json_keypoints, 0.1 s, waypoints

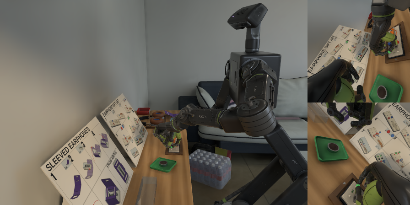R 411 75 22, 8 2 -100, 93 35 8, 0, tips 17 36 107, 18 56 108, 6 43 69, -10 41 61, -21 40 55. L 436 222 109, 34 0 -94, -62 75 -22, 7, tips 18 -31 107, 18 -63 108, 6 -43 74, -10 -40 66, -21 -40 59. Base. Camera 310 1217 567, 15 -96 -25, -99 -15 -3
{"right": {"points": [401.8, 71.8, 141.6, 402.0, 71.2, 21.2, 420.6, 78.3, 22.8], "thumb": [17.1, 35.5, 106.8], "index": [18.5, 56.1, 108.3], "middle": [6.3, 43.3, 68.7], "ring": [-9.8, 40.9, 60.5], "little": [-21.3, 40.2, 54.9]}, "left": {"points": [395.6, 221.6, 222.3, 428.0, 231.7, 106.4, 444.5, 211.4, 112.4], "thumb": [17.7, -31.3, 106.5], "index": [18.0, -62.8, 108.1], "middle": [6.5, -43.4, 74.2], "ring": [-9.8, -40.1, 65.7], "little": [-21.0, -39.5, 59.1]}, "base": [0.0, 0.0, 0.000]}

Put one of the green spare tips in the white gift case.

{"right": {"points": [401.8, 72.0, 134.0, 401.9, 71.3, 13.5, 420.6, 78.4, 15.2], "thumb": [17.0, 38.4, 105.5], "index": [18.7, 54.1, 106.7], "middle": [6.2, 43.3, 69.2], "ring": [-9.9, 41.1, 60.6], "little": [-20.9, 40.2, 54.9]}, "left": {"points": [395.1, 220.5, 222.5, 427.7, 231.0, 106.7, 444.0, 211.0, 112.6], "thumb": [17.8, -32.4, 106.3], "middle": [6.5, -43.5, 74.3], "ring": [-9.9, -40.1, 65.3], "little": [-20.8, -39.5, 59.2]}, "base": [0.1, 0.3, 0.000]}
